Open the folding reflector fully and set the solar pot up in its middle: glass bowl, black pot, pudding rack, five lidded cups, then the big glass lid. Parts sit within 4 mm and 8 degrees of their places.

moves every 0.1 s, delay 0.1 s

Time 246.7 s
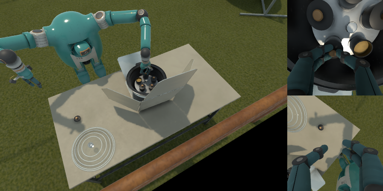C559 R334697389500600500411500545033t500474646i512525647m488524647e269657422 L503760461500600500420500440006t500509645i512487646m488485646e497674531

hold
L500500500
R500501500 Lt500492497i500506498m500508497
R503507499500498500500 Lt500497499i500502499m500503499
R506516497500495500500 Lt500501500i500499500m500499500
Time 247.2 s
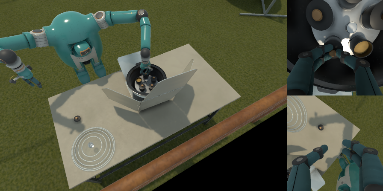C559 R334697389500600500411500545033t500474646i512525647m488524647e269657422 L502760461500600500420500440006t500509645i512487646m488485646e497674531

R512530494500490500500 Lt500502500i500498500m500498500
R517543492500486500500 L500499500t500503500i500497500m500497500
R521551491500483500500 L500495500t500504500i500496500m500496500
R522555490500481500500 L499488500t500515500i500487500m500488500
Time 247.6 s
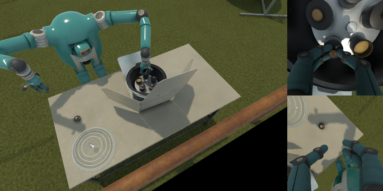C559 R340713386500600500404500529033t500474646i512525647m488524647e272660418 L502759461500600500420500440011t500512645i512485646m488483647e497674531

R522556490499481499500 L494478500500497500500t500513500i500489500m500490500
R523558490499481499500e521519484 L486470499500493500500i500493500m500495500
R523557489499481500500 L473467499500487500500i500499500m500501500
R523556489499481500500 L463469500500483500500m500502500
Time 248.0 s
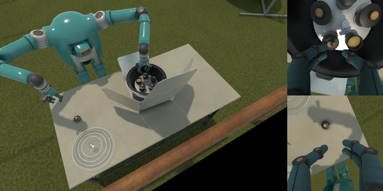C559 R351741381500600500400500496033t500474646i512525647m488524647e283671409 L496747461500600500427500432034t500525645i512475646m488474647e497669533

R522556490500481499500 L459469500500481500500
R522556490500481499500 L457469500500480500500
R521552490499483499500 L458469500500479501500
R519548491499485500500e526525493 L458469499500479501500e495484493
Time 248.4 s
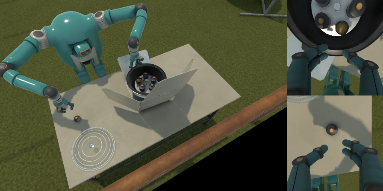C559 R359763377500600501404500471033t500474646i512525647m488524647e292681404 L480735461501600500447500415033t500526645i512476646m488475647e496665534

R514534493499489500500 L458470500500480501500e494484490
R509521496499493499500 L458470500501480500500e494484488
R504509498499497499500 L463473500500482500500e493485487
R500504500500499500500 L468478500500485501500
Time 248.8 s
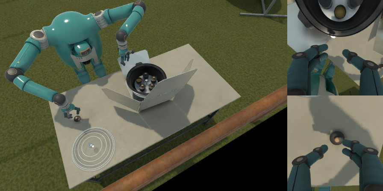C559 R365776374500600500410500457033t500474646i512525647m488524647e301690402 L462722462501600500474500403033t500526645i512476646m488475647e493658530

L478484500500489501500
L487491500501493500500
L494496500
hold
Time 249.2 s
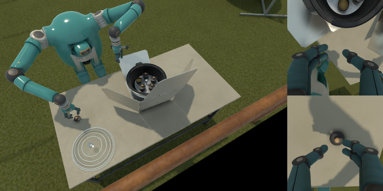C559 R365777374500600500410500456033t500474646i512525647m488524647e301690402 L453716462501600500489500401033t500526645i512476646m488475647e491654526

hold
hold
R499509501t500505500i500495500m500495500
R498519501
R498526501t500505500i500495500m500495500
